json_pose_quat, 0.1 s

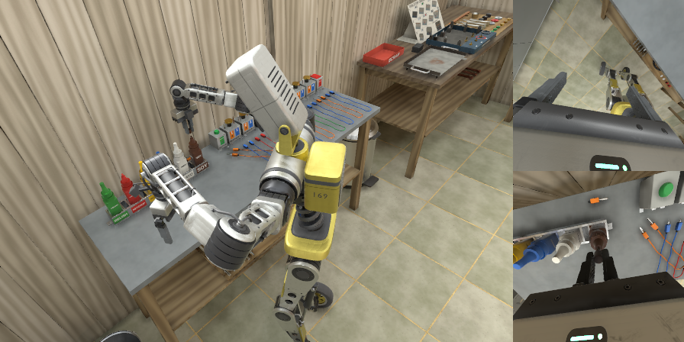R 590 -298 232, -1 0 -100, -47 -88 0, 15. L 302 317 361, 0 0 -100, 0 -100 0, 110. Base. Camera -164 851 1095, 28 -71 -65, -95 -29 -9
{"right": {"position": [0.590, -0.298, 0.232], "rotation": [0.002, 0.970, -0.242, -0.003], "gripper": 0.015}, "left": {"position": [0.302, 0.317, 0.361], "rotation": [0.000, 1.000, 0.000, 0.000], "gripper": 0.110}, "base": [0.000, 0.000, 0.000]}

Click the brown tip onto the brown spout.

{"right": {"position": [0.588, -0.298, 0.222], "rotation": [0.001, 0.970, -0.242, 0.002], "gripper": 0.000}, "left": {"position": [0.303, 0.317, 0.361]}}
